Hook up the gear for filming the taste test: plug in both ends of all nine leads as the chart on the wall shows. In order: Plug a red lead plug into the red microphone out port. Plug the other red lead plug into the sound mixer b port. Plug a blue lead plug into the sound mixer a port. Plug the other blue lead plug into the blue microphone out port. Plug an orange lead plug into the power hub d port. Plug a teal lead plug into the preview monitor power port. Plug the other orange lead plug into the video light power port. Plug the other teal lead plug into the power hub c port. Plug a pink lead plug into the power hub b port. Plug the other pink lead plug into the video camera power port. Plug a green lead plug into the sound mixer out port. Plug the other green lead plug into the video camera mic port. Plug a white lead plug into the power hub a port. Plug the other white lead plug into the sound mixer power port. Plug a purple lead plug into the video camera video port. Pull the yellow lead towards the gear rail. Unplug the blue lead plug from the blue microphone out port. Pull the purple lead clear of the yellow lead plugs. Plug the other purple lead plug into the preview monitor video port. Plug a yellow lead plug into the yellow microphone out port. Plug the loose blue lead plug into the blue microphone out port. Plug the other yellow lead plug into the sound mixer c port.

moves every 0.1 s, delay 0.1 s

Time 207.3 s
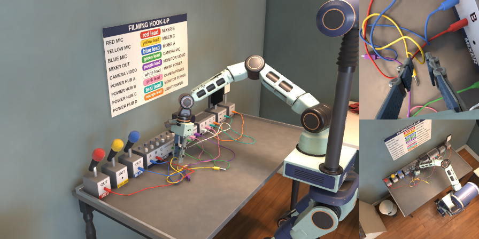C523 R492709632481597486437499578028e586610652

R475484485497527505500e495487484
R470500482497532506500
R469505481497534507500
R469506481499535508500
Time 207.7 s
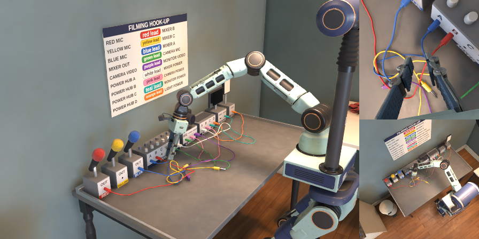C523 R480706625468595492477500597028e581605642

R469507481500535508500
R468505480501535508500
R467501482502534508500
R466494483504532508500
